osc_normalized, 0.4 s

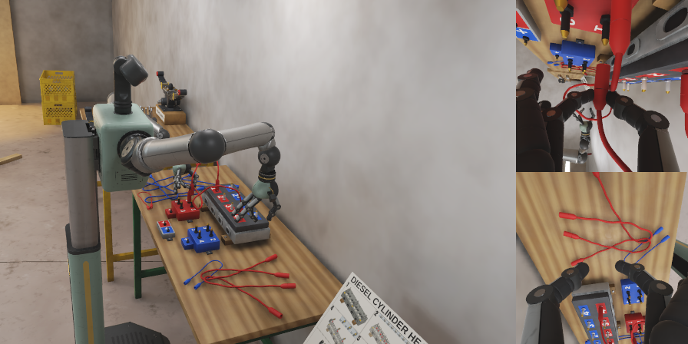R 460 -418 293, -1 -1 -100, -100 10 0, 33, tips 0 -26 145, 23 102 129, 0 25 146, -23 102 129. L 386 182 156, 22 -84 -50, 97 25 1, 10, tips 0 13 142, 23 -79 145, 0 -15 146, -23 -77 146. Base. Camera -189 -1624 1026, 42 82 -38, 90 -42 9

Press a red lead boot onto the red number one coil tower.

[-0.001, -0.003, -0.001, 0.000, 0.000, 0.000, 0.47, 0.000, 0.000, 0.000, 0.000, 0.000, 0.000, 0.000, 0.000, 0.000, 0.000, 0.000, 0.000, -0.001, -0.019, -0.062, -0.001, 0.008, 0.006, 1.00, 0.000, -0.003, -0.006, 0.000, 0.000, 0.000, 0.000, -0.003, 0.009, 0.000, 0.000, 0.000, 0.000, 0.000, 0.000]
